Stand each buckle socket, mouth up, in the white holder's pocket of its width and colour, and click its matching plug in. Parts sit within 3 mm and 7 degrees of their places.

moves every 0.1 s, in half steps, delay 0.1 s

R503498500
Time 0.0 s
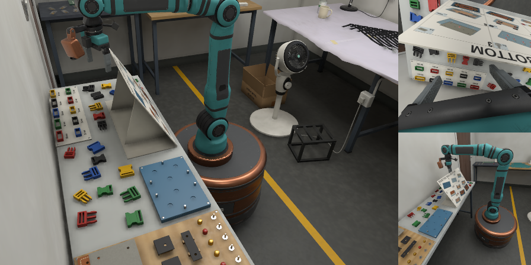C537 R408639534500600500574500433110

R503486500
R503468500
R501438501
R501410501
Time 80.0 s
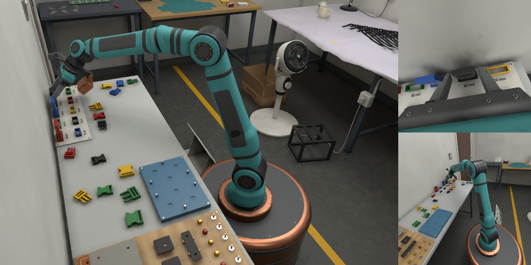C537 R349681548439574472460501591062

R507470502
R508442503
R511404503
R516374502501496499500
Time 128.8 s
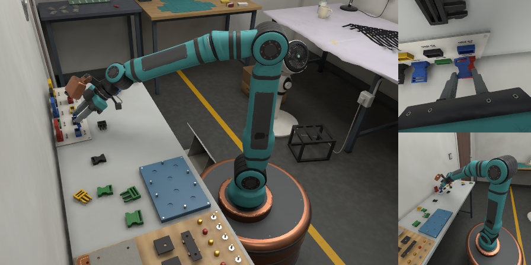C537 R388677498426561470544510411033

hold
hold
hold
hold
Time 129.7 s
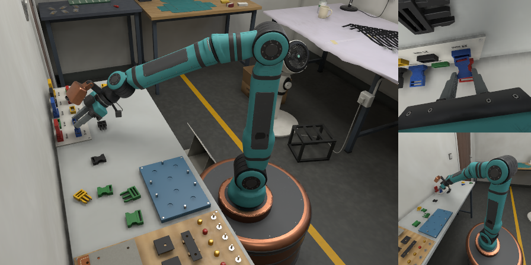C537 R388681496423558472540509409033

R504508499491500505500
R507514504483500511500
R508518509474500513500
R507516507477500513500
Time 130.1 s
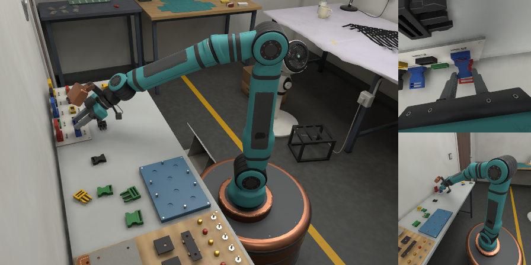C537 R388682495422555470540507409033

R505508506
hold
hold
hold
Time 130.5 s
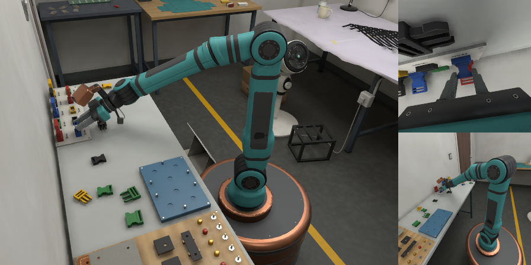C537 R389684496419547465540501408033

hold
R503500500500500500515
hold
hold
hold
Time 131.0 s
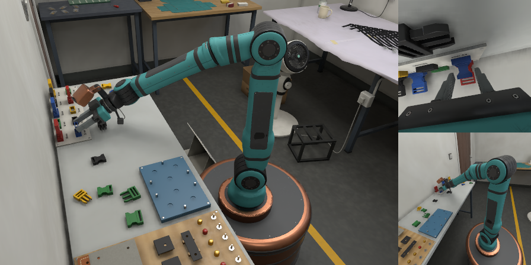C537 R389684496419547465540501408047

R503494500
R508480503
R517462509
R532456531503496492500
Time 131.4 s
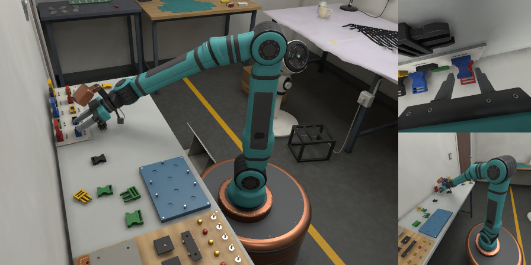C537 R389684496419547465540501408048

R549462558509490480500
R562476592517482465500
R573492624524478453500
R573504645530474444500
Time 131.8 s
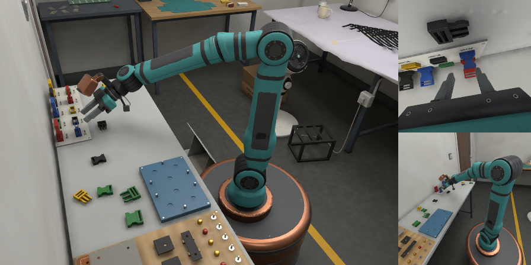C537 R396678505426557463545501411048

R573510656536472439500
R564514662540468438500
R557514663546466438500
R547518664550466436500
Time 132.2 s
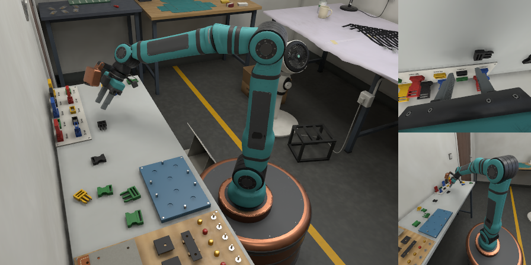C537 R406680529454582467559501420048

R536518664556464437500
R522522661560464438500
R508522654563464441500
R496524639561466448500
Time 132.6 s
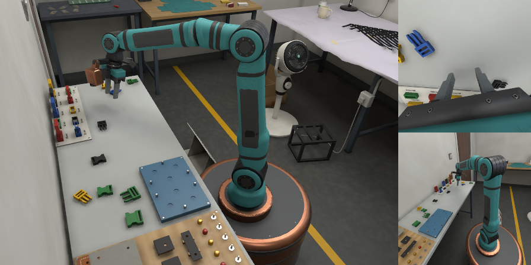C537 R411683555488599488574501433048

R485522618557470455500
R480522590545474466500
R480520566535480476500
R486516541522486485500
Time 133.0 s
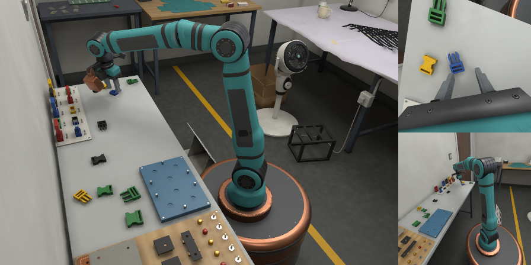C537 R409687571510598515583500444048

hold
hold
hold
hold
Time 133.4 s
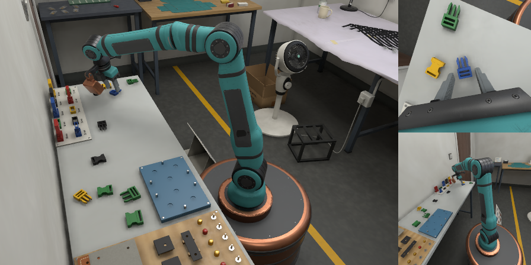C537 R407689577515596525586500449048

hold
hold
R501500499
hold
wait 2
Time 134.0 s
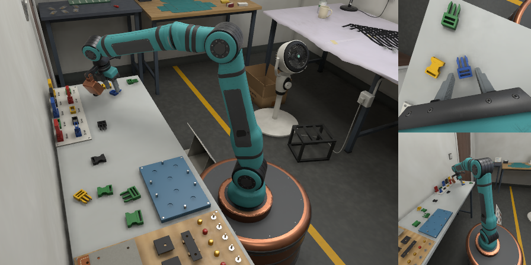C537 R407689576515596525586500449048

R503514500
R501530501
R501534501
R500524500
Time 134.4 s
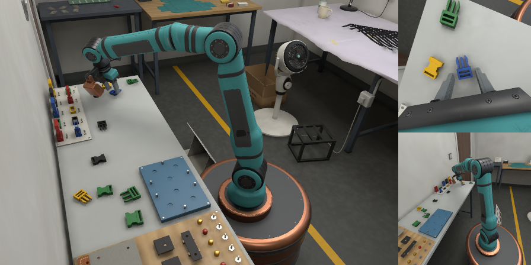C537 R407692576515596525586500449048

hold
R504502499500500500460
R503500500500500500460
R503498500500500500462
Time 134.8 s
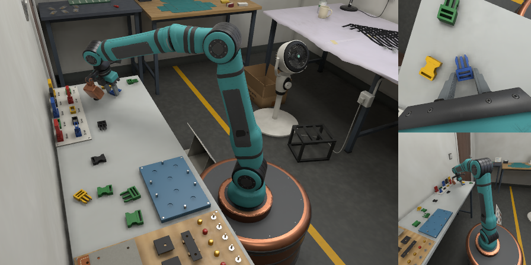C537 R407694576515596525586500449034

R503498500
R503496497
R499484484493502504500
R494470464484506509500
R486454433468514522500
R479446402454522533500
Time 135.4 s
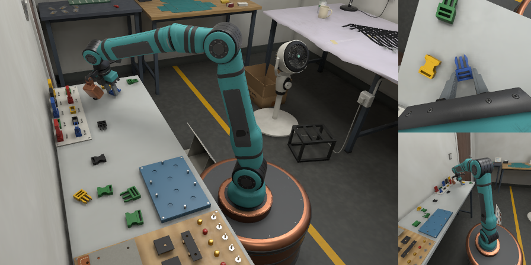C537 R406693575514597522586500448034

R471442373442528544500
R466442356436532552500
R464444345435534559500
R464446342433536563500
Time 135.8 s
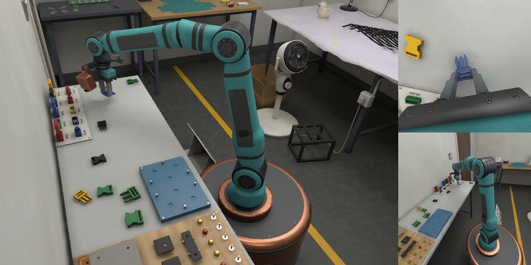C537 R402685557496600495578500438034

R464448339434536567500
R462450340437536570500
R464452345444534572500
R466456350448534571500
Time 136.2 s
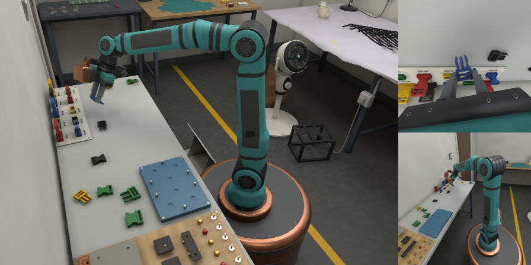C537 R396678532460585466565500424034

R472462368457532565500
R477470385463528560500
R480478403470524550500
R484486422477520543500
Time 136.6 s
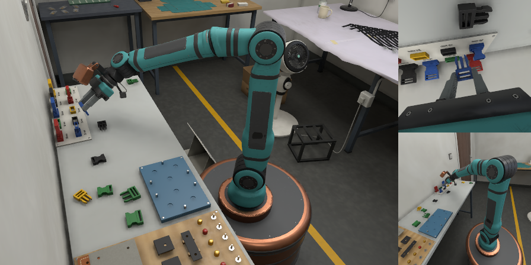C537 R391672510428555457551500414034

R488490437482518533500
R493496455488514525500
R497500470491508517500
R501502483495504510500
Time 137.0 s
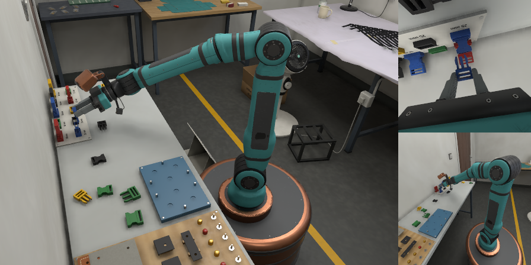C537 R389670498415534460542500409034

R502500493
hold
R501496499
hold
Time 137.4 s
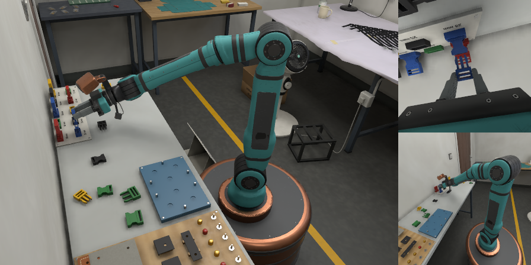C537 R388671496413529461540500409034

hold
R503500500
R503504500
R503510500
R501516499500502500500
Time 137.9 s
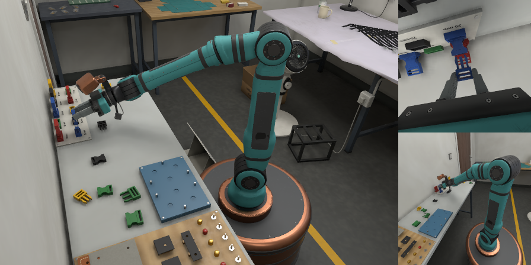C537 R388671496413529461540500409034

hold
R503508500
hold
hold
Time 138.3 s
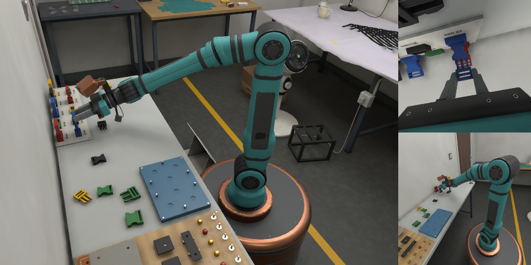C537 R388674496412530462540500408034

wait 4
R503494500
hold
hold
hold
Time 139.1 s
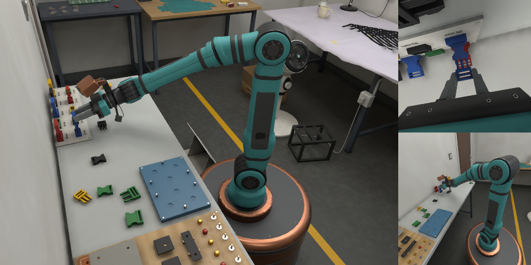C537 R388673496412530462540500408034

hold
R503514500
R503528500
R503540500
R503538500
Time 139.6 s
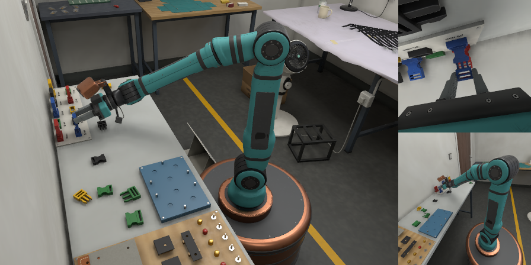C537 R388676496412530462540500408034

R503526500
R503512500
R503498500
R500488500
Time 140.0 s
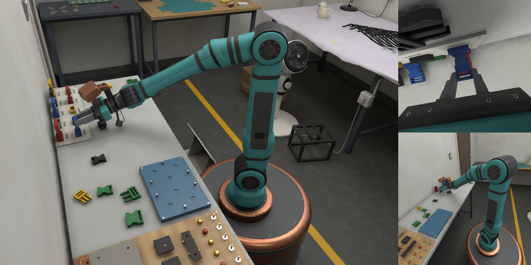C537 R388679496412528462540500408034

R503484500
R503484500
hold
hold
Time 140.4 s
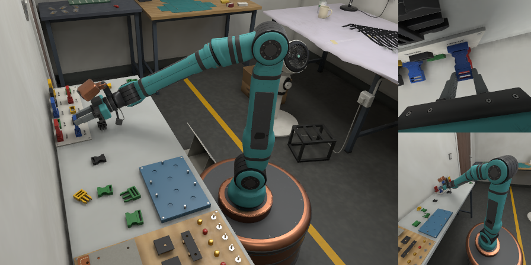C537 R388677496412530462540500408034

hold
R503502500
R503508500
hold
R503506500500500500528
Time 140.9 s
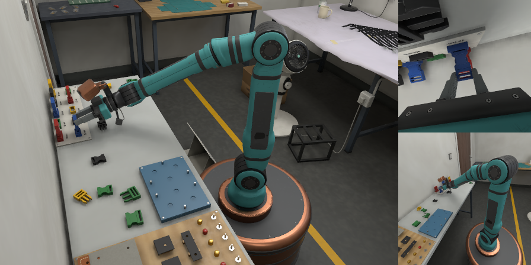C537 R388678496412530462540500408034

hold
hold
hold
R503494500
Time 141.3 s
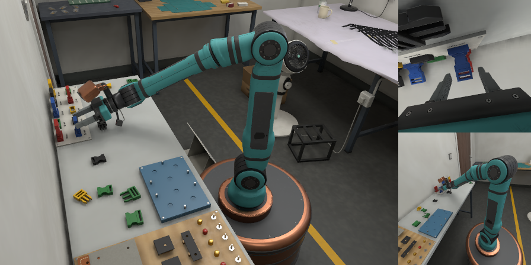C537 R388679496412530462540500408062

R508474503
R514448503
R525414501501500499500
R534396490503500494500
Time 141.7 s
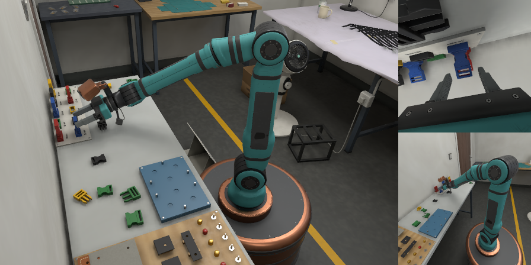C537 R389676496412530462540500408062

R545410469506500483500
R550442448509500475500
R552470432512502469500
R550488428514502468500
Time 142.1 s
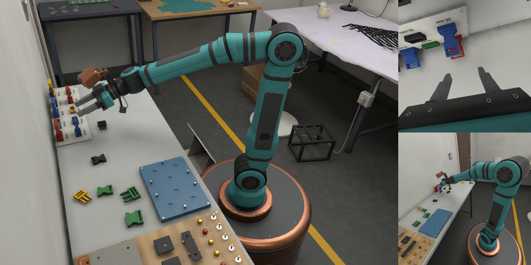C537 R395663493415537463540499408062

R550494425514504468500
R552500424515502467500
R555504421514502465500
R561508410517502459500
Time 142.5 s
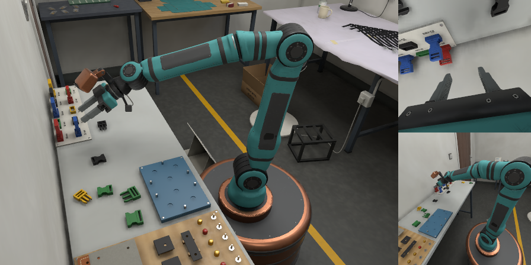C537 R402662481422554467539499408062

R570514396520504454500
R577518381521504447500
R583522370524506441500
R589526361525506438500
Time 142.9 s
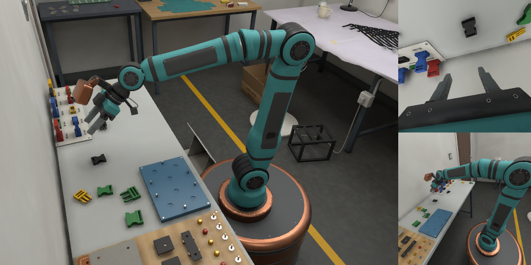C537 R412664465437573474538500408062

R592530356525506436500
R592534353525504433500
R594536351525504433500
R592540350523502431500
